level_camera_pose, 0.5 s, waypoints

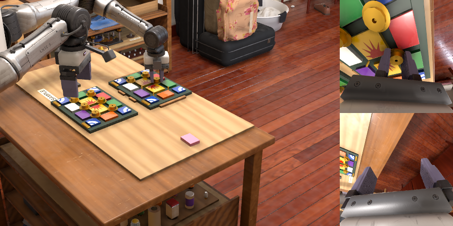R -246 632 1281, 0 100 0, -19 0 -98, 94. L -60 943 1956, 0 100 0, 99 0 12, 26. Base. Camera 991, 0 49 87, 100 1 0
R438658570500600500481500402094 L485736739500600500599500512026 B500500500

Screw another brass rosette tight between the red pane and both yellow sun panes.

L485736739500600500545500411016
